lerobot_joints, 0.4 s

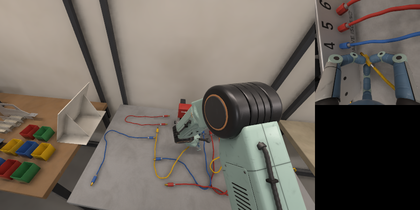R joints -21 39 113 -85 38 -40, 527 53 896, 45 -45 -77, -58 51 -64, 13, tips 0 -13 131, 14 6 132, -14 6 132. Torso joints 305. Base. Camera 54 222 1565, 75 11 -66, 14 -99 0
{"j1.pos": -21.0, "j2.pos": 39.1, "j3.pos": 112.6, "j4.pos": -85.3, "j5.pos": 37.6, "j6.pos": -39.6, "grip.pos": 9, "thumb_x.pos": 0.0, "thumb_y.pos": -13.1, "thumb_z.pos": 130.7, "index_x.pos": 13.7, "index_y.pos": 5.9, "index_z.pos": 131.8, "middle_x.pos": -14.4, "middle_y.pos": 6.3, "middle_z.pos": 131.6, "t1.pos": 304.7, "forward.pos": 0.0, "left.pos": 0.0, "turn_left.pos": 0.0}

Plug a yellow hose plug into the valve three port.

{"j1.pos": -25.5, "j2.pos": 36.8, "j3.pos": 118.5, "j4.pos": -92.7, "j5.pos": 45.2, "j6.pos": -48.8, "grip.pos": 0, "thumb_x.pos": 0.0, "thumb_y.pos": -10.2, "thumb_z.pos": 129.8, "index_x.pos": -0.3, "index_y.pos": 1.9, "index_z.pos": 121.8, "middle_x.pos": -0.4, "middle_y.pos": 2.3, "middle_z.pos": 121.7, "t1.pos": 304.7, "forward.pos": 0.2, "left.pos": 0.0, "turn_left.pos": 0.0}
